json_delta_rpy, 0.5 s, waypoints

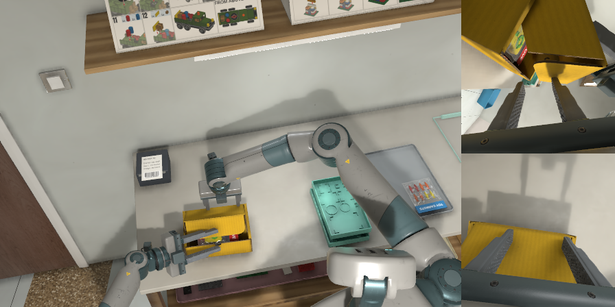R 703 61 116, 25 -8 -96, -31 -95 0, 90. L 584 140 118, 7 -97 -25, 55 -17 82, 49. Base. Camera -237 334 1473, 63 -21 -75, -40 -91 -7

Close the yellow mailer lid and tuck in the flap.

{"right": {"position": {"x": -7.1, "y": 2.2, "z": -18.1}, "rotation": {"roll": 0.0, "pitch": 0.5, "yaw": 0.1}}, "left": {"position": {"x": -37.3, "y": 12.1, "z": -36.9}, "rotation": {"roll": 4.0, "pitch": 1.4, "yaw": 4.0}}, "base": {"forward": -0.1, "left": 0.0, "turn_left": 0.0}}
